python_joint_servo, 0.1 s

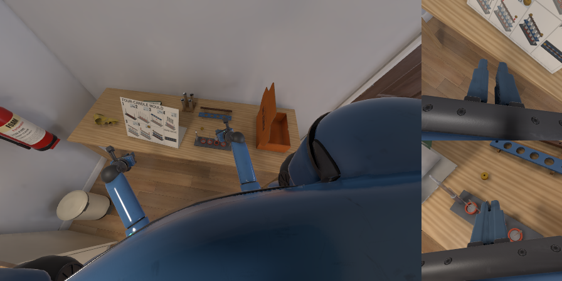R joints 12 -9 106 20 -53 153, 533 -251 979, 73 12 -68, 16 -99 0, 2. L joints 13 -5 109 14 -61 160, 550 276 1013, 70 -6 -71, -8 -100 0, 16. Torso joints 830. Base. Camera 92 -25 1739, 46 -18 -87, -37 -93 0
right.servo_j([0.213, -0.164, 1.850, 0.349, -0.925, 2.667])
right.gripper.move(0.002)
left.servo_j([0.228, -0.090, 1.909, 0.245, -1.072, 2.799])
left.gripper.move(0.016)
torso.move(0.830)
base.move(0.000, 0.000, 0.000)

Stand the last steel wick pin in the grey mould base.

right.servo_j([0.205, -0.149, 1.808, 0.321, -0.935, 2.678])
right.gripper.move(0.000)
left.servo_j([0.229, -0.091, 1.910, 0.246, -1.072, 2.798])
